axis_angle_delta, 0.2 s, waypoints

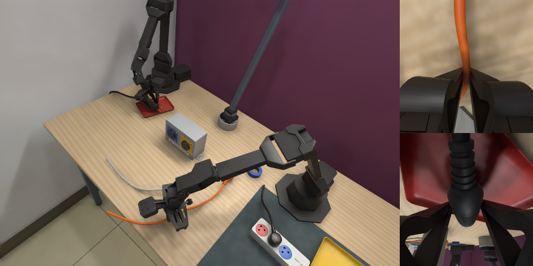R 236 -295 25, -16 45 -88, -92 -39 -3, 40. L 522 214 15, 15 -6 -99, 35 94 -1, 5. Camera 729 463 778, -53 -46 -72, -74 67 12

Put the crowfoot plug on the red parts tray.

right position: 0.0 0.0 0.0; rotation: -0.70 0.02 -0.72 0.2; gripper: 4.8
left position: 0.0 0.1 0.0; rotation: 0.71 -0.16 0.68 0.1; gripper: 0.0
